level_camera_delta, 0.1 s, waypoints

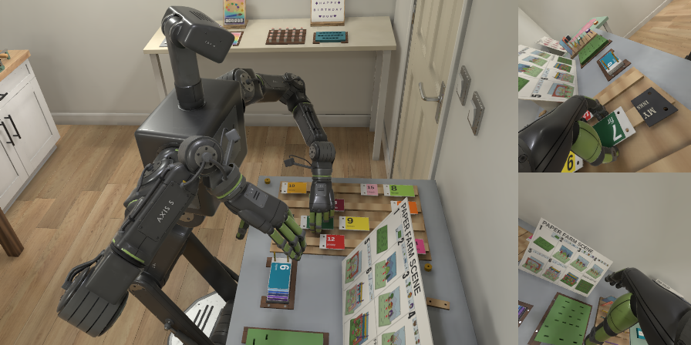R -28 649 602, 0 100 0, 96 0 -30, 96, tips 15 -12 123, 21 106 124, 4 106 125, -13 107 122, -28 104 102. L 104 1048 1040, 0 100 -1, 12 1 99, 56, tips 15 -11 124, 24 -82 126, 7 -81 126, -10 -40 66, -21 -39 60. Base. Camera 1069, -5 63 78, 100 7 0

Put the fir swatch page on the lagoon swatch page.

R500500500 L500490499500501500485t500496500i500501500m500503500r500500496l500500497 B500500500
